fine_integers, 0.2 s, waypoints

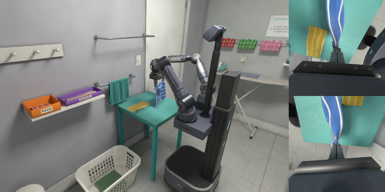R 543 -154 245, 0 0 -100, 98 18 0, 2. L 487 43 245, -4 -3 -100, -97 -24 5, 2. Base. Camera -467 1231 796, 62 -67 -40, -73 -68 1
54321,-15430,24495,-20085,-24144,-2,168,48711,4315,24475,24279,-19071,-217,160,0,0,0

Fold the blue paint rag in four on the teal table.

52767,-16268,26317,-21011,-23329,4,280,49502,4387,26309,23410,-20460,-84,241,-5,10,-2
